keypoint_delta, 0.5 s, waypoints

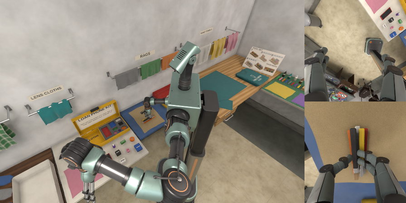R -79 1250 1075, 0 100 0, -58 0 82, 9, tips 0 -14 145, 12 12 147, -12 12 147. L -245 677 245, 0 100 0, 18 0 98, 126, tips 0 75 145, 12 -74 147, -12 -74 147. Base. Camera 2072, -2 69 73, 100 3 0

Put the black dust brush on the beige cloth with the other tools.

R500501501494501508504501494t500506497i500495498m500495498 L500500500 B500500500
